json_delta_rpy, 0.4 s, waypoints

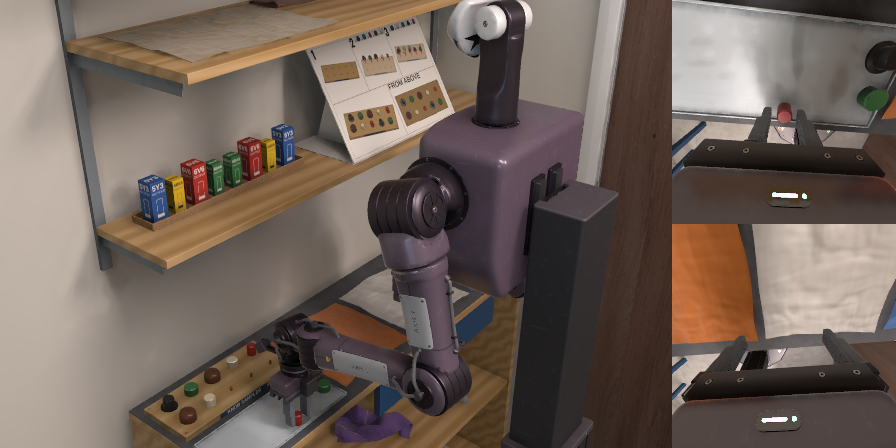R 392 -265 922, 0 0 -100, 0 -100 0, 110. L 348 208 848, 0 0 -100, 0 -100 0, 35. Base. Camera -575 1154 1966, 58 -68 -45, -76 -64 -1

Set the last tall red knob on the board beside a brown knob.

{"right": {"position": {"x": 0.5, "y": 0.1, "z": -0.2}}, "left": {"position": {"x": 0.6, "y": -0.1, "z": 0.1}, "rotation": {"roll": -0.1, "pitch": 0.0, "yaw": 0.0}, "grip": 0.00}}
